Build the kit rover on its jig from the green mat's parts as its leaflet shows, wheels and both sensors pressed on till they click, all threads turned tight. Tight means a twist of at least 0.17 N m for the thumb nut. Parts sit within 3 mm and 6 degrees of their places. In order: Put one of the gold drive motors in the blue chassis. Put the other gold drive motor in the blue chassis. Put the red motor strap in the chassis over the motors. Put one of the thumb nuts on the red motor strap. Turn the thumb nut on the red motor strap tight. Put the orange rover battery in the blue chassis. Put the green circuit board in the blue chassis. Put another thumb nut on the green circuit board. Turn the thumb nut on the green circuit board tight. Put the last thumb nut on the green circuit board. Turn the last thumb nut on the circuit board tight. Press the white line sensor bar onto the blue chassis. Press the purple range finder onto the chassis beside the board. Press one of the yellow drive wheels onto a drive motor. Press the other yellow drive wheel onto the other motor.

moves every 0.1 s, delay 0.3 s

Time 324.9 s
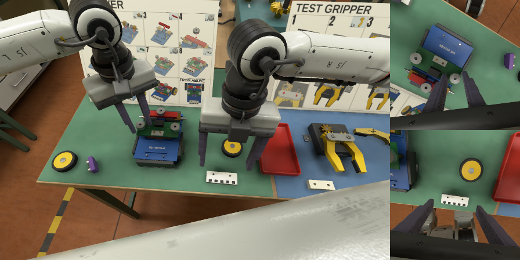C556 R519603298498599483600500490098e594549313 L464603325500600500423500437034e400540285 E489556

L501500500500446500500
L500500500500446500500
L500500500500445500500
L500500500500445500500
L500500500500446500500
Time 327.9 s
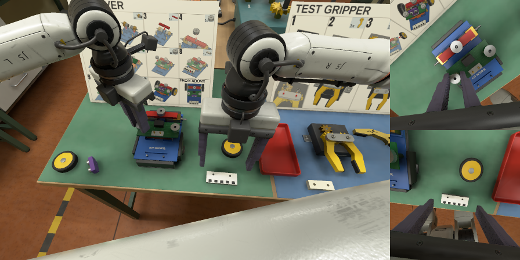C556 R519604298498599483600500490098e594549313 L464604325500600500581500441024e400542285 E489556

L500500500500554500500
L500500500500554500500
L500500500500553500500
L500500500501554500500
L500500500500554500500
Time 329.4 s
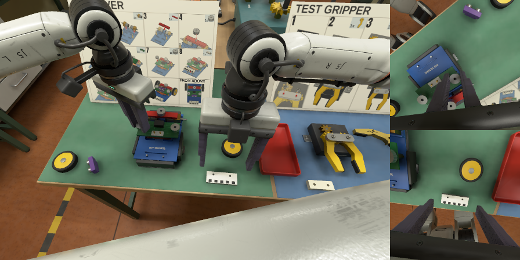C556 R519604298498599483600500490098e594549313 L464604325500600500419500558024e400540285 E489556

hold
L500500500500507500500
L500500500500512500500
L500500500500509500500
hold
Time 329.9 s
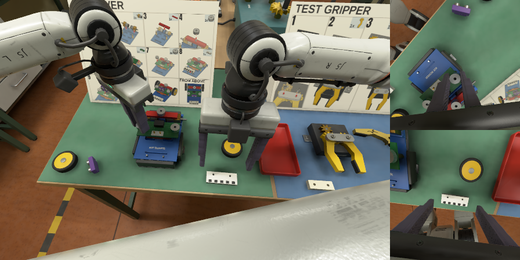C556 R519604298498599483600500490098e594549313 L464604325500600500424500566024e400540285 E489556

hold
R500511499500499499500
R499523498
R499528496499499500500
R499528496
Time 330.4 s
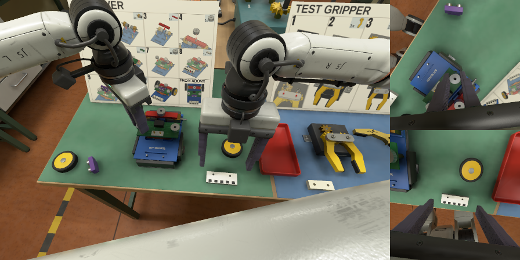C556 R519604298498599483600500490098e594549313 L464604325500600500432500574024e400540285 E489556

R500524496
R500517497
R500509498
hold
hold
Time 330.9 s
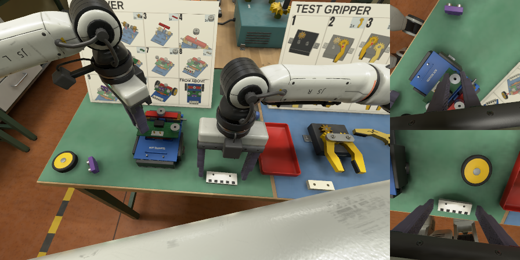C556 R518618296499598482600500492098e594556311 L464604325500600500432500574024e400540285 E489556

R500500500500500500460 L500500500500500500510
R500500500500500500460 L500500500500500500509
R500500500500500500460
hold
R500500500500500500460
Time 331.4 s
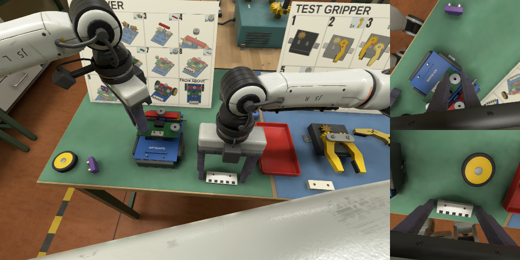C556 R518620296499598482600500492098e594557311 L464604325500600500432500574027e400540285 E489556

R500500500500500500490
R500500500500500500490
R500500500500500500490
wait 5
L497489498500495501500
L494479495499489502529
L489482492497479502500
L485491489495471503500
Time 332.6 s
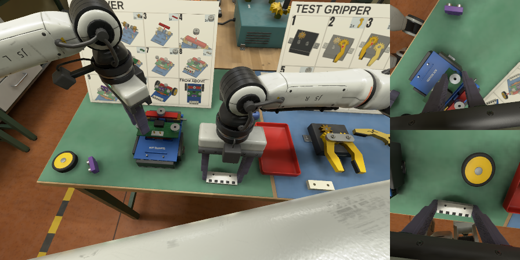C556 R518620296499598482600500492079e594557311 L463603325500600499432500573033e400540285 E489556

L483498487494468503500
L484501487494467502500e489498493
L484502487494467501500
L484502487494467501500
L485503487493467500500
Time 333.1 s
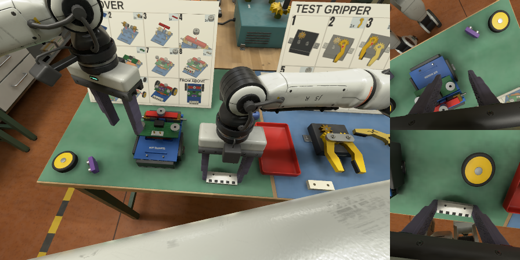C556 R518620296499598482600500492079e594557311 L456597320497600492406500533062e397536283 E489556

R500498500 L486503488494467499500
R498487501 L486503488494468499500
R493475502 L487503488494468498500
R479470505 L487502489495467497500
R463471509 L486502489495467496500
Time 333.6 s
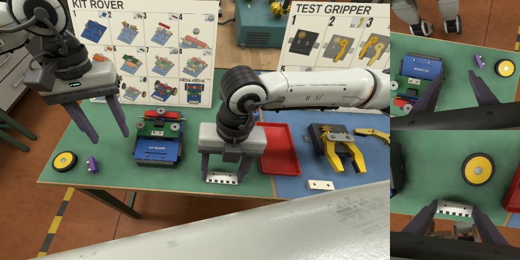C556 R518619296499598482600500492079e594557311 L448598313506598481405500470062e389538276 E489556

R452478511 L486503490495467495500e479501471
R447485512 L487503490496467495500
R445488513 L487502491497468495500
R446490513501499501500 L487502491497468495500
R452496512 L486502492498467494500
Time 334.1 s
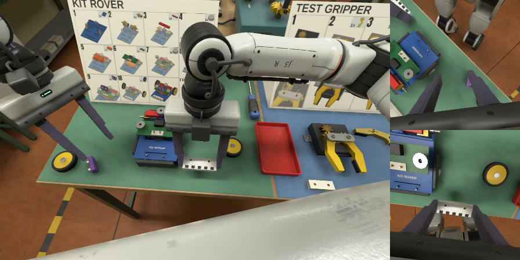C556 R501604300500598482600499492079e578551318 L441599307526595482441500419062e378539263 E489556

R461503510 L486502493499467494500
R477509506 L486502493500468494500
R491513503 L485502493500468494500
R498510501 L486501494501471495500
R500504501 L488501495501475495500
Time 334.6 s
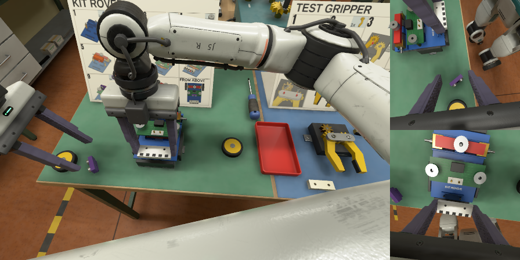C556 R477601306500598482600499493079e551547320 L434600303541591498494500400062e367540240 E489556

L491501496501481496500
L494502498501488498500
L497501499500494499500
hold
hold
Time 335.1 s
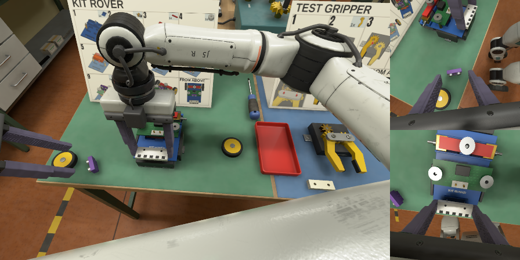C556 R474605306499598483600500493079e549549320 L426601300544587523546500411062e365538217 E489556

hold
R500506499
R500511499
R500511500
R500507500
R500504500
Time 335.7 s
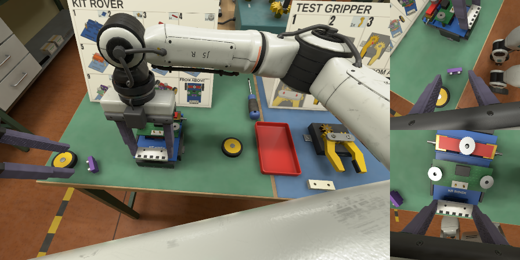C556 R474606306499598483600500493079e549549320 L426601299544586524549500413062e365538215 E489556

hold
hold
hold
R500502500
R500504500
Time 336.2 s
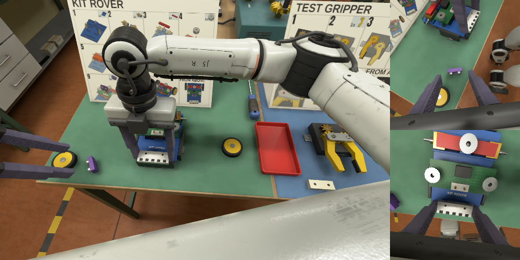C556 R474610306499598483600500493079e549551319 L426601299544586524549500413062e365538215 E489556

R500506500
R500508500
R500510500
R500512500
hold
hold
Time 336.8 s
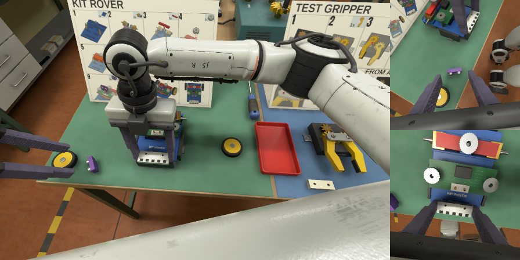C556 R474611306499598483600500493079e549552319 L426601299544586524549500413062e365538215 E489556

hold
R500510500
R500505500
R500500500
R500497500
R500496500
R500496500
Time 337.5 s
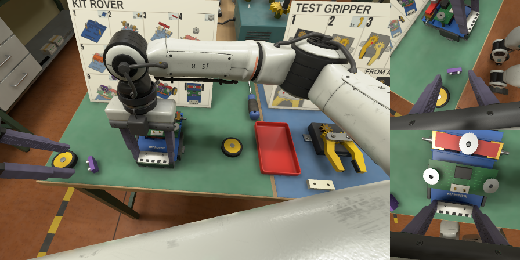C556 R474611306499599483600500493079e549552319 L426601299544587524549500413062e365538215 E489556

hold
hold
hold
R500502500 L505510503501501500500
R500505500 L510520506
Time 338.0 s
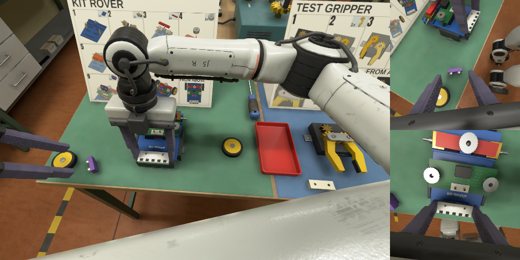C556 R474610306499598482600500493079e550551319 L426601299544587524549500413062e365538215 E489556

L512525508500501501500
R500504500 L512525508500501501500
R500503500 L511521506e501504516
L508516504
L504508503
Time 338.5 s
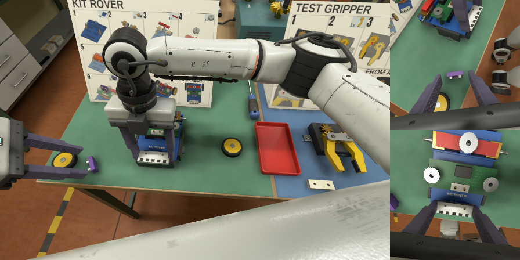C556 R474610306499598482600500493079e549551319 L430610302544587524547500412062e365540220 E489556

hold
hold
R500502500500500501513 L500500500500500500460
L500500500500500500460
L500500500500500500460
hold
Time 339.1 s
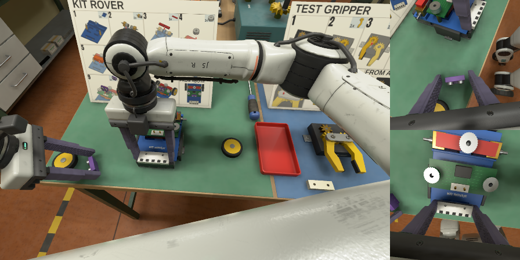C556 R474611306499598482600500493079e549552319 L433616304544587524547501412062e365542225 E489556

R500503500500500500500
L500500500500500500460
L500500500500500500490
L500500500500500500490
L500500500500500500490
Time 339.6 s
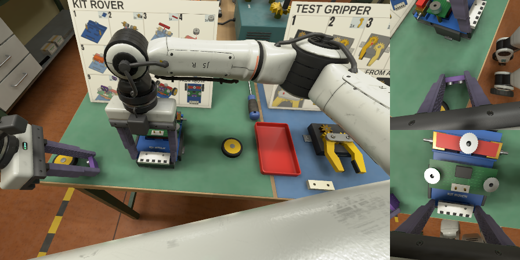C556 R474611306499598482600500493092e549552319 L433616304544587524547501412043e365542225 E489556

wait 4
R501486500
R505469504502499500486 L500498501
R517460516509494500500 L502485501500499500500
R530462528515488500500e525464506 L507472503500495500500
R540477538520483501500e542465504 L521466509499486500500
R546494543523481502500e554480500 L535467516499477500500
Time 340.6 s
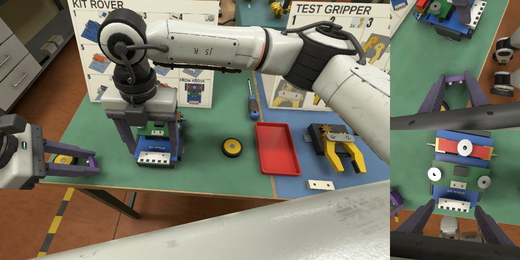C556 R476602308499599486600500495092e550548320 L433615304544587524547501412043e365542225 E489556

R545502544523482504500e560494494 L541473520500473500500
R541504542522483505500e563504487 L542480519500472499500e514508556
R538504539521483506500e565513480 L543482519500471499500e525512569
R536504537519484507500 L545482520500468499500e539505580
R532503532516486507500 L545483520500468499500e551494580
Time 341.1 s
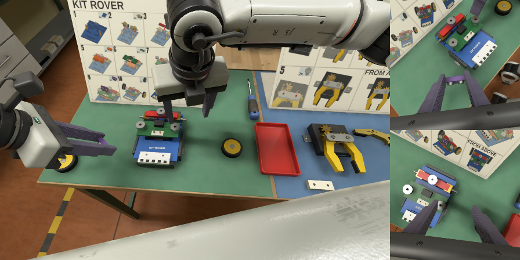C556 R498594330492596525596501527078e575535320 L449598311532587537575501434043e367540237 E489556

R524502522512490506500 L542488518500470500500e558489571
R514500512508494504500 L533496513500477500500
R505499506 L518508507501487499500
L506512502501495499500
L501508500
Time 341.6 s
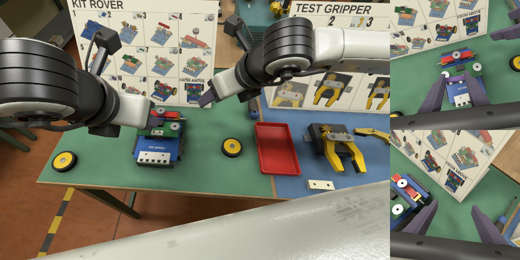C556 R515595346471583548586500551078e607541306 L472590321507587549599500485043e389540277 E489556

hold
hold
hold
hold
hold
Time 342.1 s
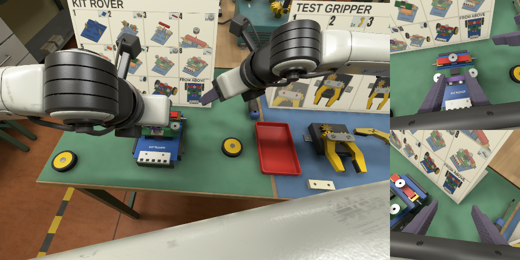C556 R515595347470582549586500552078e610541304 L475593322504586550600500492043e398541284 E489556

L500505500
L500510499499499500500
L500510499
L501507500500500500500
hold
L500501500
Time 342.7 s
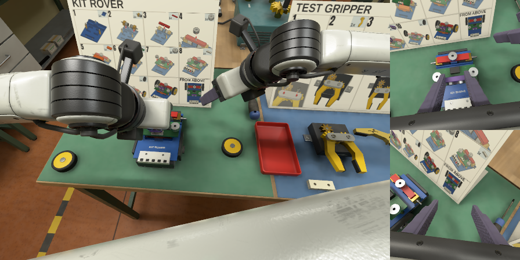C556 R515595347471582549586500552078e610541304 L475596322504587549600500493043e398543283 E489556

hold
hold
L500503500
L500505500
L500506500
L500509500
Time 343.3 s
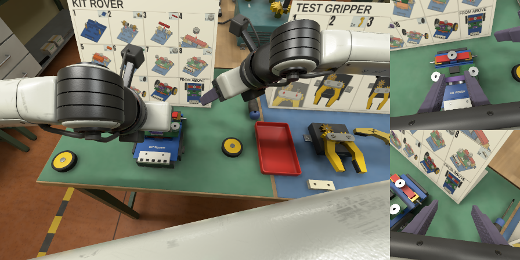C556 R515595347471582549586500552078e610541304 L475597322504587549600500493043e398544283 E489556

R500501500 L500511500
L500513500
L500513500
hold
hold
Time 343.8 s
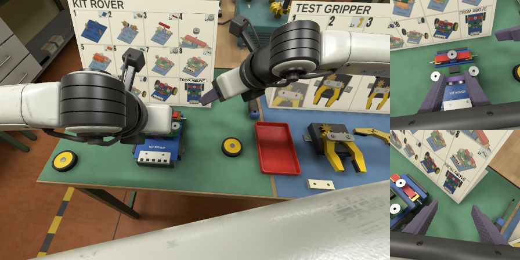C556 R515595347471582549586500552078e610541304 L475598323504586551600500493043e398545284 E489556

hold
L500507500
L500502499
L500499499
L500497500
hold
L500497500
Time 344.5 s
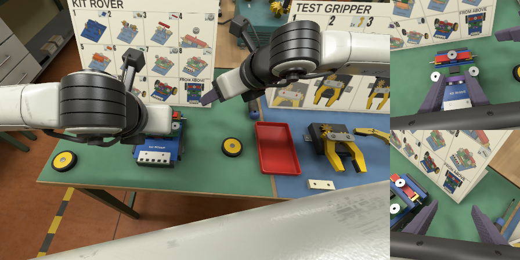C556 R515595346471582549586500552078e610541304 L475598322504586551600500493043e398545283 E489556

hold
hold
L500501500
L500504500
hold
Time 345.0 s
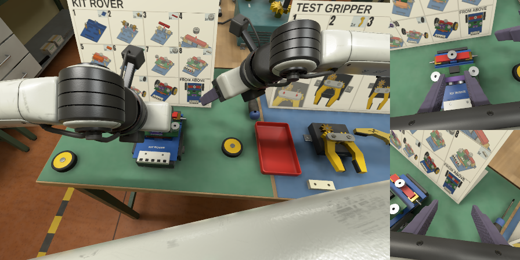C556 R515595346471582549586500552078e610541304 L475598322504587549600500493043e398544283 E489556

hold
hold
L500501500499500500513
hold
hold
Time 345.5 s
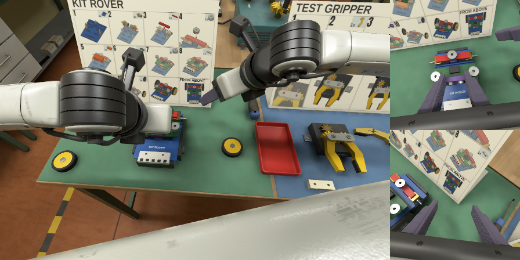C556 R515595347471582549586500552078e610541304 L475598322503586550600500493043e398545283 E489556

hold
hold
L500500500
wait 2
L495487500500499500522
R498500499500499500500 L486476500500498500500
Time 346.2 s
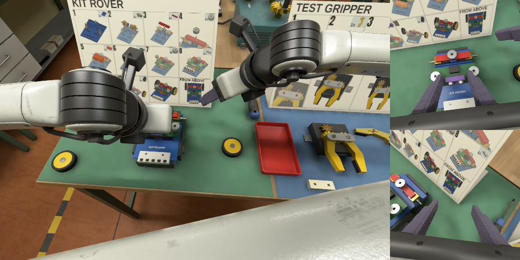C556 R515595347471582549586500552078e610541304 L475598322504587549600500493056e398545283 E489556

R486496495501496501500 L466481501501495500500e472488480
R472492489502492502500 L446492503502492500500e459492465
R457490483503488502500 L437500503501491500500
R447489479504485503500 L436503503501491500500
R443490477504483503500e466500520 L437503503502491500500
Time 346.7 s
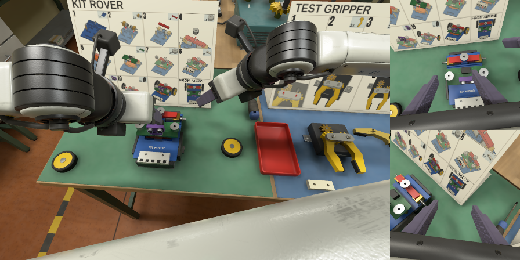C556 R511594345467581548583500555078e608542305 L464591323501586551600500499078e392541279 E489556

R442494475503483504500e464501518 L437502503502491501500
R441498475503483505500e462506515 L437502503501491501500
R441502475503483505500e462509513 L437503503501491501500
R442505475503483505500 L436502503502490501500
R443509475503483505500 L436502503502490500500
